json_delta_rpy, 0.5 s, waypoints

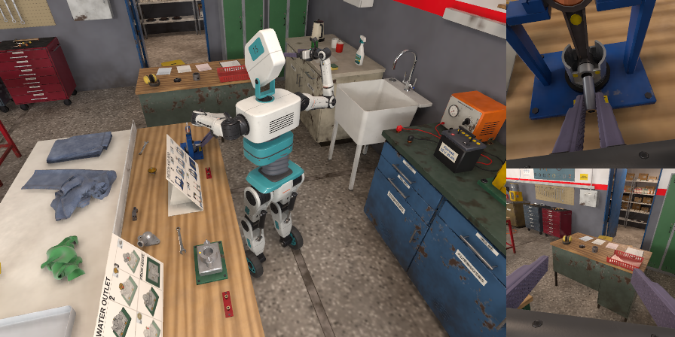R 390 -495 563, 98 8 -19, 7 -100 -6, 128. L 541 178 48, 30 64 -70, 91 -42 0, 16. Base. Camera -1095 954 1235, 63 -46 -62, -61 -79 -2

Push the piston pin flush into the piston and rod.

{"right": {"position": {"x": -0.2, "y": 0.0, "z": 0.1}}, "left": {"position": {"x": 0.7, "y": 4.2, "z": 0.1}, "rotation": {"roll": 0.0, "pitch": -0.1, "yaw": 0.0}, "grip": 0.00}, "base": {"forward": -0.2, "left": -0.1, "turn_left": 0.0}}
